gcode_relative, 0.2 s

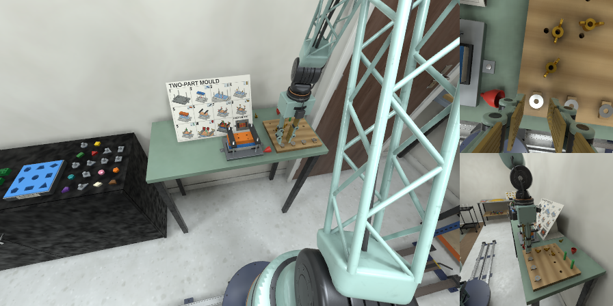R 635 -196 76, 0 0 -100, 0 -100 0, 36. Camera 55 195 726, 63 -13 -76, -20 -98 0

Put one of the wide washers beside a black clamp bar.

G91 G1 X0.2 Y-0.1 Z-17.3
